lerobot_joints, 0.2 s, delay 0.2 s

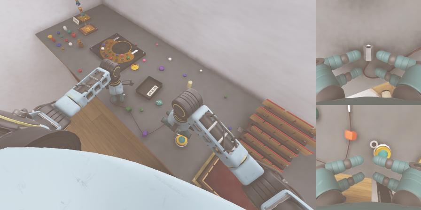R joints 27 5 -60 101 26 -105 166, 352 36 92, 4 4 -100, -20 -98 -4, 14, tips 19 -15 109, 19 15 109, -19 15 109, -19 -15 109. L joints 13 36 -17 79 36 -86 39, 443 386 -6, -3 4 -100, -85 -53 0, 23, tips 19 20 109, 19 -20 109, -19 -20 109, -19 20 109. Torso joints 792. Base. Head 22 60. Camera 114 26 675, 46 18 -87, 37 -93 0
{"right_j1.pos": 26.7, "right_j2.pos": 5.3, "right_j3.pos": -59.7, "right_j4.pos": 100.6, "right_j5.pos": 25.7, "right_j6.pos": -105.5, "right_j7.pos": 166.4, "right_grip.pos": 12, "right_thumb_x.pos": 18.6, "right_thumb_y.pos": -15.1, "right_thumb_z.pos": 109.1, "right_index_x.pos": 18.6, "right_index_y.pos": 15.0, "right_index_z.pos": 108.8, "right_middle_x.pos": -18.6, "right_middle_y.pos": 15.5, "right_middle_z.pos": 109.0, "right_ring_x.pos": -18.6, "right_ring_y.pos": -15.3, "right_ring_z.pos": 109.0, "left_j1.pos": 13.1, "left_j2.pos": 36.4, "left_j3.pos": -16.6, "left_j4.pos": 79.1, "left_j5.pos": 36.0, "left_j6.pos": -86.3, "left_j7.pos": 38.6, "left_grip.pos": 21, "left_thumb_x.pos": 18.5, "left_thumb_y.pos": 20.1, "left_thumb_z.pos": 109.0, "left_index_x.pos": 18.6, "left_index_y.pos": -19.6, "left_index_z.pos": 108.9, "left_middle_x.pos": -18.6, "left_middle_y.pos": -19.7, "left_middle_z.pos": 108.9, "left_ring_x.pos": -18.6, "left_ring_y.pos": 19.7, "left_ring_z.pos": 109.0, "t1.pos": 791.7, "forward.pos": 0.0, "left.pos": 0.0, "turn_left.pos": 0.0, "pan.pos": 21.9, "tilt.pos": 60.1}

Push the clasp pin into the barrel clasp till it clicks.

{"right_j1.pos": 39.0, "right_j2.pos": -10.1, "right_j3.pos": -54.2, "right_j4.pos": 59.7, "right_j5.pos": 29.0, "right_j6.pos": -92.5, "right_j7.pos": 159.3, "right_grip.pos": 13, "right_thumb_x.pos": 18.6, "right_thumb_y.pos": -14.6, "right_thumb_z.pos": 109.3, "right_index_x.pos": 18.6, "right_index_y.pos": 15.2, "right_index_z.pos": 109.0, "right_middle_x.pos": -18.6, "right_middle_y.pos": 15.4, "right_middle_z.pos": 109.1, "right_ring_x.pos": -18.6, "right_ring_y.pos": -15.2, "right_ring_z.pos": 109.1, "left_j1.pos": 13.1, "left_j2.pos": 36.4, "left_j3.pos": -16.7, "left_j4.pos": 79.1, "left_j5.pos": 35.9, "left_j6.pos": -86.4, "left_j7.pos": 38.6, "left_grip.pos": 22, "left_thumb_x.pos": 18.5, "left_thumb_y.pos": 20.6, "left_thumb_z.pos": 109.3, "left_index_x.pos": 18.6, "left_index_y.pos": -20.8, "left_index_z.pos": 109.4, "left_middle_x.pos": -18.6, "left_middle_y.pos": -20.0, "left_middle_z.pos": 109.0, "left_ring_x.pos": -18.6, "left_ring_y.pos": 20.0, "left_ring_z.pos": 109.1, "t1.pos": 791.0, "forward.pos": 0.0, "left.pos": 0.1, "turn_left.pos": 0.0, "pan.pos": 21.8, "tilt.pos": 60.1}
